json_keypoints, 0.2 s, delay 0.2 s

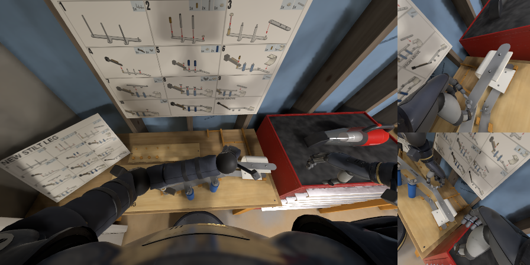R 273 -452 290, -1 9 -100, 91 42 3, 48, tips 15 15 124, 21 78 125, 3 78 125, -13 79 122, -28 81 109. L 386 -174 169, 2 -2 -100, -85 53 -3, 26, tips 14 -18 124, 15 -74 126, 6 -45 63, -10 -43 56, -22 -42 51. Base. Camera 124 -4 776, 59 -3 -80, -4 -100 0
{"right": {"points": [274.4, -462.6, 409.9, 242.6, -466.0, 289.4, 304.1, -437.6, 291.4], "thumb": [15.1, 15.2, 124.1], "index": [20.7, 78.3, 125.2], "middle": [3.4, 77.8, 125.3], "ring": [-13.0, 78.8, 121.7], "little": [-27.5, 81.4, 108.9]}, "left": {"points": [383.2, -171.7, 288.9, 366.2, -161.6, 168.4, 405.3, -185.8, 169.6], "thumb": [14.4, -18.4, 124.3], "index": [14.6, -73.7, 125.5], "middle": [6.4, -45.2, 62.5], "ring": [-10.1, -42.8, 55.5], "little": [-22.0, -41.6, 50.6]}, "base": [0.0, 0.0, 0.000]}

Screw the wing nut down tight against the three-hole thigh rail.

{"right": {"points": [274.4, -462.5, 409.9, 242.6, -466.0, 289.3, 304.2, -437.6, 291.3], "thumb": [15.5, 15.0, 124.0], "index": [20.6, 78.7, 124.9], "little": [-27.4, 80.8, 109.6]}, "left": {"points": [383.3, -171.7, 288.9, 361.5, -158.6, 168.1, 410.2, -188.8, 169.7], "thumb": [14.4, -11.0, 124.3], "index": [14.7, -82.1, 125.5], "middle": [6.4, -44.4, 71.6], "ring": [-10.0, -41.0, 62.0], "little": [-21.5, -39.9, 56.6]}}
